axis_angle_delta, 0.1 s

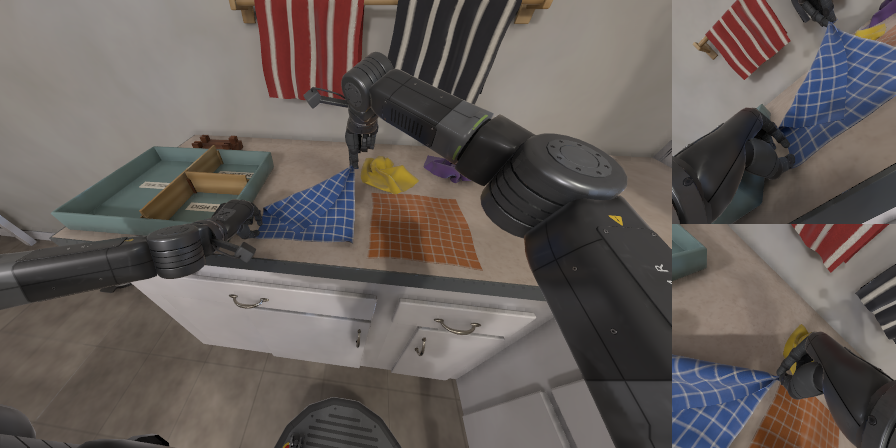R 632 45 129, -9 -1 -100, 99 9 -9, 0, tips 9 45 121, 17 50 123, 7 45 63, -10 43 56, -22 42 51. L 470 274 21, 47 -4 -88, -88 6 -47, 4, tips 15 -33 124, 16 -60 126, 6 -44 75, -10 -40 66, -21 -39 60. Base. Head 8 42. Camera 93 14 427, 71 10 -70, 14 -99 0

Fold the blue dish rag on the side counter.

right position: -1.4 1.0 3.1; rotation: 0.07 -1.00 -0.02 0.9; thumb: 1.1 3.4 -2.1; index: 0.7 -3.2 -2.1; middle: 0.0 0.0 0.1; ring: 0.0 0.0 0.0; little: 0.1 -0.1 0.1
left position: -0.1 0.0 -0.3; rotation: -0.03 0.98 -0.18 0.2; gripper: 1.2; thumb: 0.0 0.8 0.2; index: 0.0 0.0 0.0; middle: 0.0 0.0 0.0; ring: 0.0 0.0 0.0; little: 0.0 0.0 0.0
base: 0.0 0.0 0.0
